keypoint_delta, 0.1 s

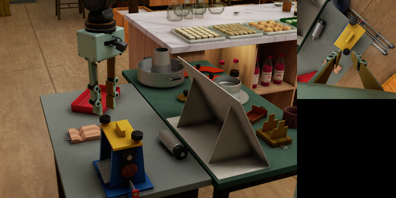R -135 516 1042, 0 100 0, -63 0 -77, 45. Base. Camera 756, 0 43 90, 100 -1 0

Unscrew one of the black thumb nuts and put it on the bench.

R500520500500500500500500500 B500500500
